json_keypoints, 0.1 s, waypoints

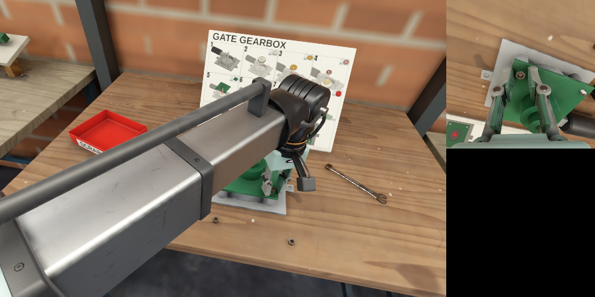R 754 -48 67, 0 0 -100, -81 59 0, 21. Base. Camera 384 -172 512, 59 44 -68, 64 -76 6
{"arm": {"points": [754.7, -48.2, 186.9, 771.2, -60.4, 66.9, 737.7, -36.2, 66.9]}, "base": [0.0, 0.0, 0.000]}

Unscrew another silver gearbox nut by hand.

{"arm": {"points": [754.6, -48.4, 187.4, 760.7, -56.4, 67.4, 747.9, -40.5, 67.4]}, "base": [-0.2, 0.3, 0.000]}
